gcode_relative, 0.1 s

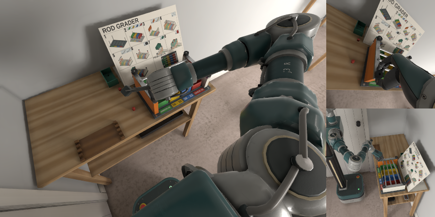R 434 -196 135, 0 1 -100, 94 -34 0, 21, tips 13 28 124, 24 64 125, 7 65 125, -10 41 58, -21 40 52. Base. Head -32 59. Camera 109 -41 629, 44 -27 -85, -53 -85 0

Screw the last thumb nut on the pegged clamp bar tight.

G91 G1 X0.8 Y-0.2 Z0.3 A-0.1 B-0.2 C-10.4 S6.6
M100 (ring) 0.1 0.8 -0.9
